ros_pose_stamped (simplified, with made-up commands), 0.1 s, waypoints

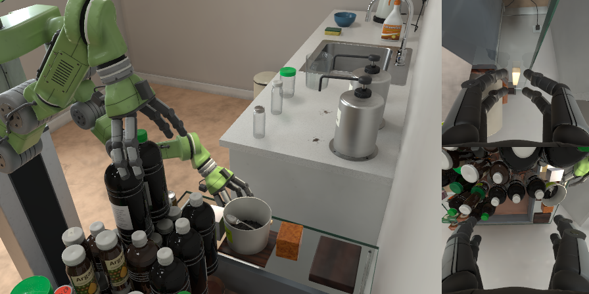R 678 -184 427, 34 0 -94, 0 100 0, 126, tips 18 -74 147, 18 74 147, -18 74 147, -18 -74 147. L 722 132 27, 74 -5 -67, 7 100 0, 26, tips 18 21 146, 18 -21 147, -18 -20 147, -18 21 147. Camera 1072 -664 830, -39 74 -55, 90 44 -4
right_pose: {position: {x: 0.6776, y: -0.1837, z: 0.4266}, orientation: {x: 0.001, y: 0.985, z: 0.000, w: 0.174}}
right_gripper: {position: 0.1261}
right_thumb: {thumb_x: 0.0184, thumb_y: -0.0738, thumb_z: 0.1467}
right_index: {index_x: 0.0184, index_y: 0.0736, index_z: 0.1467}
right_middle: {middle_x: -0.0184, middle_y: 0.0736, middle_z: 0.1467}
right_ring: {ring_x: -0.0184, ring_y: -0.0736, ring_z: 0.1467}
left_pose: {position: {x: 0.7220, y: 0.1319, z: 0.0270}, orientation: {x: 0.032, y: 0.914, z: -0.016, w: 0.403}}
left_gripper: {position: 0.0262}
left_thumb: {thumb_x: 0.0185, thumb_y: 0.0210, thumb_z: 0.1465}
left_index: {index_x: 0.0184, index_y: -0.0212, index_z: 0.1466}
left_middle: {middle_x: -0.0184, middle_y: -0.0205, middle_z: 0.1466}
left_ring: {ring_x: -0.0184, ring_y: 0.0208, ring_z: 0.1466}

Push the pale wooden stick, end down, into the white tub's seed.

right_pose: {position: {x: 0.6777, y: -0.1838, z: 0.4267}, orientation: {x: 0.001, y: 0.985, z: 0.002, w: 0.173}}
left_pose: {position: {x: 0.7240, y: 0.1315, z: 0.0249}, orientation: {x: 0.037, y: 0.912, z: -0.015, w: 0.407}}
left_thumb: {thumb_x: 0.0184, thumb_y: 0.0213, thumb_z: 0.1466}
left_index: {index_x: 0.0184, index_y: -0.0211, index_z: 0.1462}
left_middle: {middle_x: -0.0184, middle_y: -0.0213, middle_z: 0.1461}
left_ring: {ring_x: -0.0184, ring_y: 0.0205, ring_z: 0.1461}
